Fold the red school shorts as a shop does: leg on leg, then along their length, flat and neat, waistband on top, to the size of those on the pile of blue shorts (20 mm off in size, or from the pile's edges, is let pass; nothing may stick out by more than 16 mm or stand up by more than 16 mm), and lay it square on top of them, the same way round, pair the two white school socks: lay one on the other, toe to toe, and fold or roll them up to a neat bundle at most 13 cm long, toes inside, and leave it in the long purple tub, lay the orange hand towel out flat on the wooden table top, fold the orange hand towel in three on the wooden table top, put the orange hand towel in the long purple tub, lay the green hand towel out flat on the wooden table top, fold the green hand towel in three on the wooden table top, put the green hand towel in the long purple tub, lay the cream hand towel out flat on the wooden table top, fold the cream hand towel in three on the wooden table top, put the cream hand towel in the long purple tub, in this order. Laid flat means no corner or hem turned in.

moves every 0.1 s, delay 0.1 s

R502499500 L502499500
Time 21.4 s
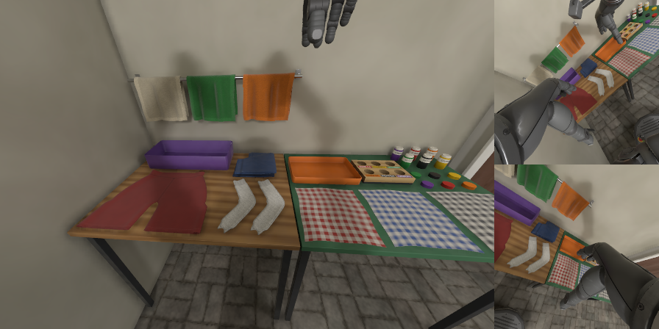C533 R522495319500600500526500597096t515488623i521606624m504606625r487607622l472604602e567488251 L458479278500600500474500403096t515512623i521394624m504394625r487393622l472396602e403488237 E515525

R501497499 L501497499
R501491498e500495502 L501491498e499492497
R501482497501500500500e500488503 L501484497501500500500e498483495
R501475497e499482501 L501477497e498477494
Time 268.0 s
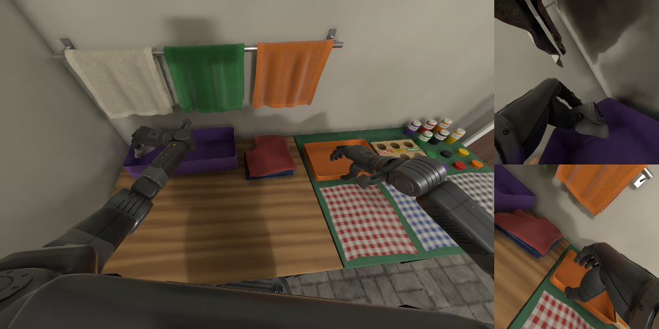C553 R579619337494597525475474593056t515511624i521582625m504582625r487582622l473585609e627591235 L389629380427566516567574500005t511468625i522449626m507446628r487452622l472451609e423607296 E505552

L495512502501495500500
L497511502501496500500
L498510501
L498510500500499501500
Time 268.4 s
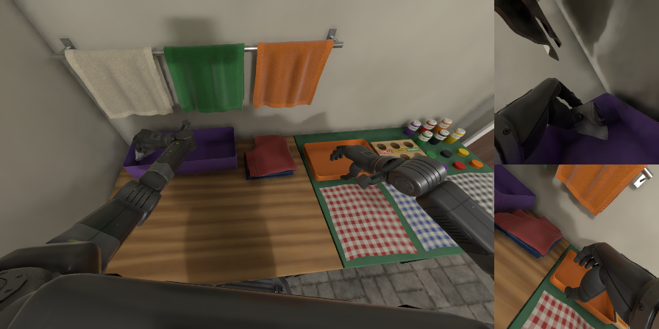C553 R579619337494597525475474593056t515511624i521582625m504582625r487582622l473585609e627591235 L387635380426566512567574505005t511468625i522449626m507445628r487452622l472451609e428605299 E505552

L499508500500499501500
L499504500
hold
hold
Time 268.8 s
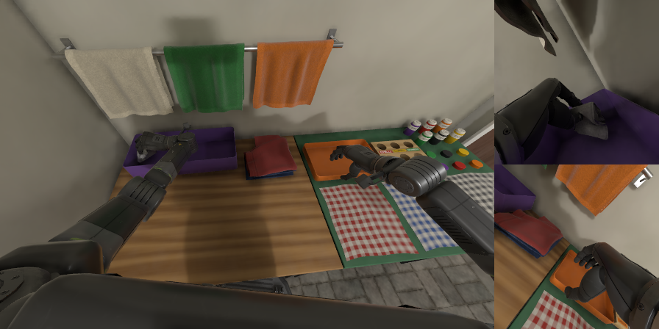C553 R579619337494597525475474593056t515511624i521582625m504582625r487582622l473585609e627591235 L387638381425565511566575506005t511468625i522449626m507445628r487452622l472451609e430604301 E505552

hold
hold
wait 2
L503502499
L506505499500500499500
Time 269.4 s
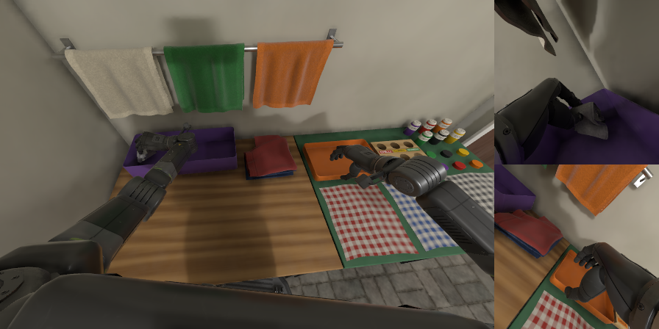C553 R579619337494597525475474593056t515511624i521582625m504582625r487582622l473585609e627591235 L387638381425565511566575506005t511468625i522449626m507445628r487452622l472451609e430604301 E505552

L507507499500500498500
L507506499
L507506499500500498500
L508506499500500497500
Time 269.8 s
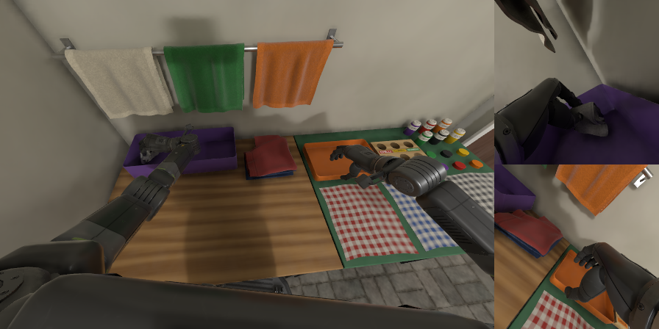C553 R579619337493597525475474593056t515511624i521582625m504582625r487582622l473585609e627591235 L390641380426566511567574506005t511468625i522449626m507445628r487452622l472451609e432604301 E505552

L507506499499500496500
L508505499499501495500
L508505499498501494500
L508505499498500494500
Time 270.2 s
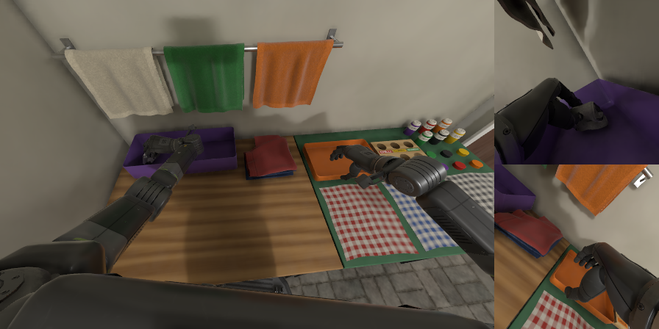C553 R579619337493597525475474593056t515511624i521582625m504582625r487582622l473585609e627591235 L394644380431572511572569504005t511468625i522449626m507446628r487452622l472451609e434605301 E505552

L508505499497500494500
L508505499497501494500
L507505499498501493500
L506505499498500493500
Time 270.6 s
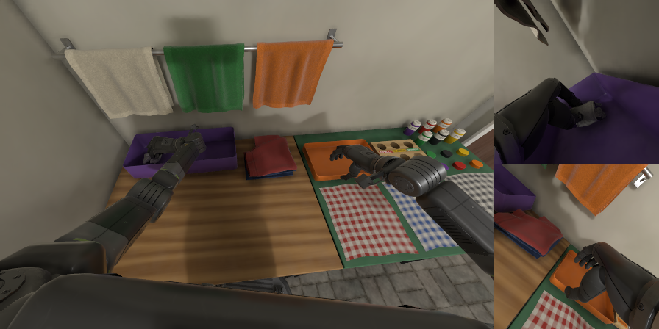C553 R579619337493597525475474593056t515511624i521582625m504582625r487582622l473585609e627591235 L397646380437577509577564501005t511468625i522449626m507446628r487452622l472451609e434606300 E505552

L506505500498500493500
L506505500498501494500
L503503500499501496500
hold
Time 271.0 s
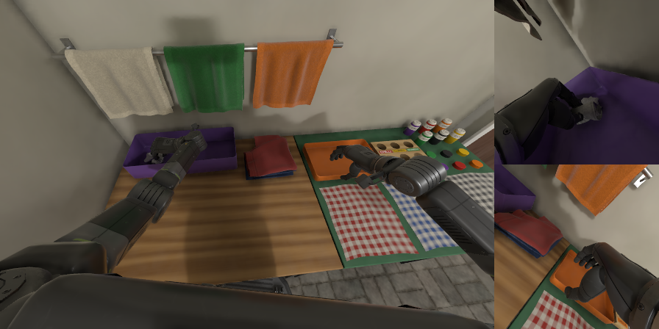C553 R579619337493597525475474593056t515511624i521582625m504582625r487582622l473585609e627591235 L400649380444582507583556499005t511468625i522450626m507446628r487452622l472451609e435606300 E505552

L499500499
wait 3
L499499499
hold
L498500499
hold
hold
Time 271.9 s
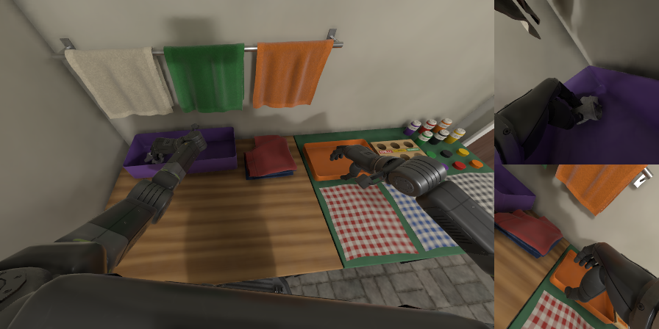C553 R579619337493597525475474593056t515511624i521582625m504582625r487582622l473585609e627591235 L400649380444583507583556499005t511468625i522450626m507446628r487452622l472451609e435606300 E505552

L500499499
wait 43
L500501499
L502502499500499501500
L504503499
L505502500500500502500
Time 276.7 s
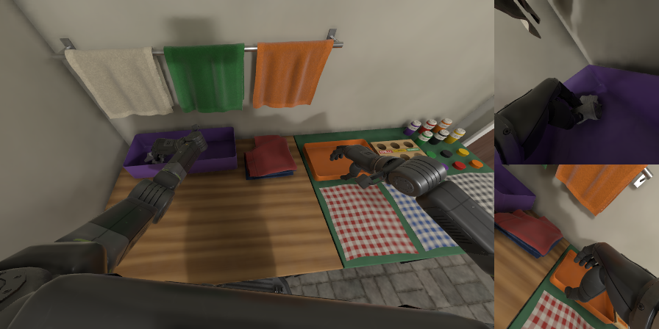C553 R579619337493597525475474593056t515511624i521582625m504582625r487582622l473585609e627591235 L401650380443582506582557499005t511468625i522450626m507446628r487452622l472451609e435606300 E505552

L504503500
L503503499500500501500
hold
L500500499
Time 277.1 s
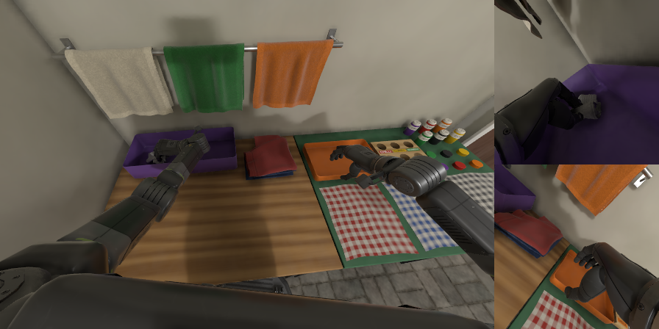C553 R579619337493597525475474593056t515511624i521582625m504582625r487582622l473585609e627591235 L403651380442581507581558499005t511468625i522450626m507446628r487452622l472451609e438605301 E505552

L499500499500500500500
hold
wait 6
L500499500t508462483i497522489r501501500l500499501
L500498500t506474490i498510495m498506495r500492501l498492502
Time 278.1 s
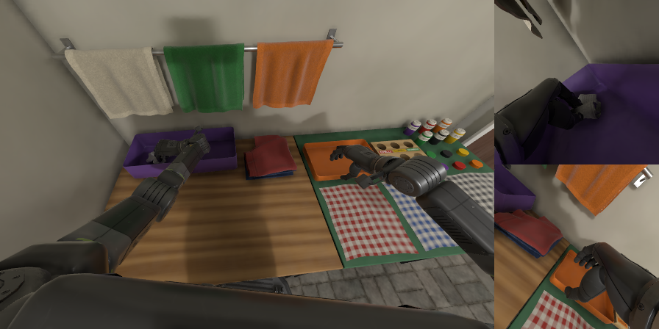C553 R579619337493597525475474593056t515511624i521582625m504582625r487582622l473585609e627591235 L403651380441581507581559499005t511468625i522450626m507446628r487452622l472451609e438605301 E505552

Lt504500499i500485502m498487499r499479502l497479503
L500498499t504518500i500474501m498476499r499470501l501468500
L501497499t504524500i500472499m499479499r500474499
L502496499t502522499i499479497m499485498r501485498
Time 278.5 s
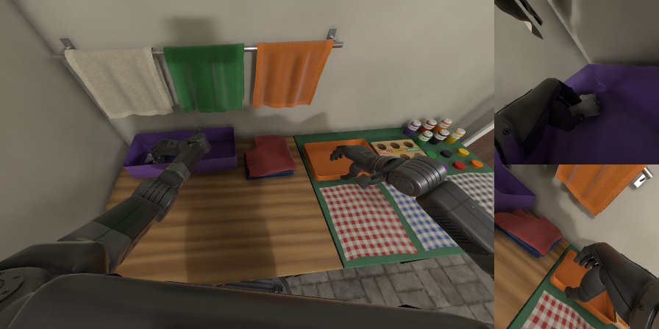C553 R579619337493597525475474593056t515511624i521582625m504582625r487582622l473585609e627591235 L403650380442581506581559499040t514481625i521427627m504425627r486424623l471421611e438606301 E505552

L502496499t501509499i500490498m500492498r501494498l501494498
L503497499t500501500i500498500m500496499r501498499
L504497499
L506496499
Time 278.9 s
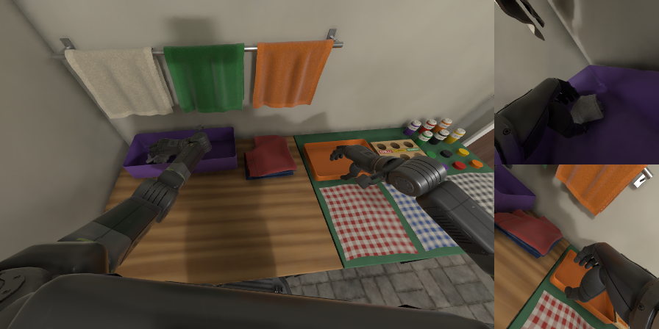C553 R579619337493597525475474593056t515511624i521582625m504582625r487582622l473585609e627591235 L404649380442581507581559499057t515490624i521417625m504418625r487418621l472416609e438606301 E505552

L507495499500500499500
L509495500
L509495500500500499500
L510495499500500498500
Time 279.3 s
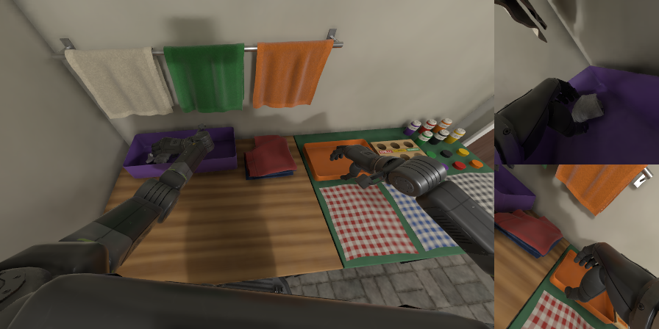C553 R579619337493597525475474593056t515511624i521582625m504582625r487582622l473585609e627591235 L408648380442581507582558499056t515489624i521418626m504418625r488417621l472415609e439606301 E505552

L510494499499500497500
L511494499498501497500
L511493499497501497500
L510492499496501496500e498498502
